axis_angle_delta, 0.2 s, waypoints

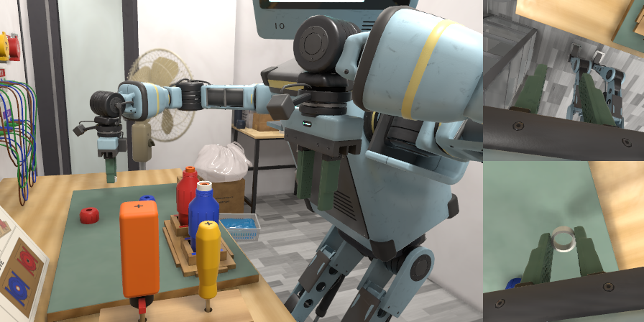R 577 -314 69, 0 0 -100, -18 -98 0, 26. L 311 303 211, -1 0 -100, 9 -100 0, 39. Base. Camera 593 705 383, -37 -90 -25, -93 37 5

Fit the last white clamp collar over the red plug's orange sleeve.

right position: -1.8 3.5 4.5; rotation: 0.14 0.98 0.11 0.1; gripper: 2.1
left position: 0.0 0.0 0.0
